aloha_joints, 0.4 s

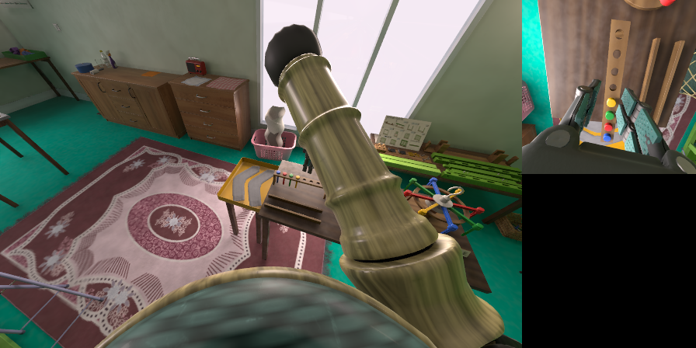R joints 117 -12 -30 93 52 -41 81, 789 -371 197, 1 -1 -100, -77 64 -1, 38. Torso joints 777. Base. Head -8 46. Camera 130 -11 871, 69 -10 -72, -14 -99 0
[2.037, -0.203, -0.526, 1.616, 0.911, -0.713, 1.413, 0.34, 0.777, 0.000, 0.000, 0.000, -0.138, 0.804]

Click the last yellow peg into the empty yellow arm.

[1.983, -0.219, -0.454, 1.573, 0.893, -0.653, 1.294, 0.34, 0.777, 0.000, 0.000, 0.000, -0.135, 0.805]
